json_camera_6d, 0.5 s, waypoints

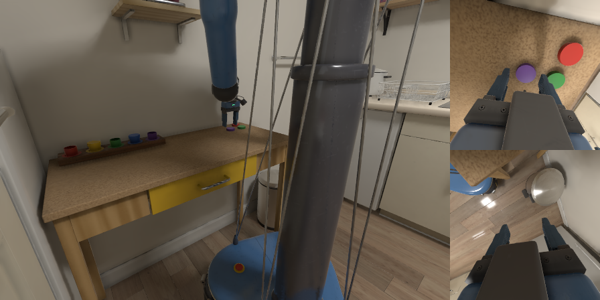R 410 -158 1122, -2 90 44, -30 -43 85, 70. L 28 -148 1172, -3 91 41, 81 -22 54, 63. Base. Camera 1078, -2 -93 -36
{"right": {"position": [0.410, -0.158, 1.122], "rotation": [-0.952, 0.122, -0.280, -0.305, -0.426, 0.852], "gripper": 0.070}, "left": {"position": [0.028, -0.148, 1.172], "rotation": [-0.579, -0.352, 0.735, 0.815, -0.219, 0.537], "gripper": 0.063}, "base": [0.000, 0.000, 0.000]}

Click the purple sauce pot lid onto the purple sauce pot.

{"right": {"position": [0.410, -0.158, 1.122], "rotation": [-0.952, 0.122, -0.280, -0.305, -0.426, 0.852], "gripper": 0.070}, "left": {"position": [0.030, -0.142, 1.177], "rotation": [-0.579, -0.354, 0.734, 0.815, -0.224, 0.535], "gripper": 0.060}, "base": [0.000, 0.000, 0.000]}
